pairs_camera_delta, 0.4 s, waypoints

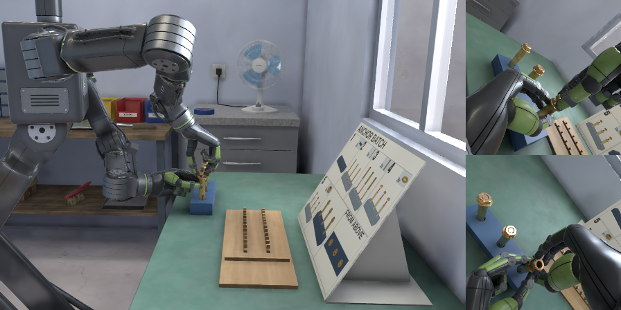R -81 41 1236, -3 98 22, 93 -5 36, 15, tips 15 28 125, 24 60 125, 7 57 126, -10 40 66, -21 39 60. L -90 79 1250, 97 20 -17, -21 22 -95, 12, tips 15 -32 124, 24 -58 126, 6 -59 125, -10 -43 56, -22 -42 51. Base. Camera 441, 2 -97 -23

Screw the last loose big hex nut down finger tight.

R: position x=-1 y=+0 z=+3 rotation rx=-1.5 ry=+41.4 rz=+9.4 grip=-15 thumb thumb_x=+3 thumb_y=+24 thumb_z=-8 index index_x=-2 index_y=-13 index_z=-4 middle middle_x=-1 middle_y=-9 middle_z=-6 ring ring_x=+0 ring_y=+0 ring_z=-3 little little_x=+0 little_y=+0 little_z=-3 | L: position x=+0 y=+1 z=+1 rotation rx=+0.1 ry=+0.0 rz=+0.2 grip=-12 thumb thumb_x=+0 thumb_y=-16 thumb_z=-5 index index_x=-2 index_y=+11 index_z=-4 middle middle_x=-1 middle_y=+7 middle_z=-3 ring ring_x=+0 ring_y=+0 ring_z=+0 little little_x=+1 little_y=+0 little_z=+1 | base forward=+0 left=+0 turn_left=+0.0
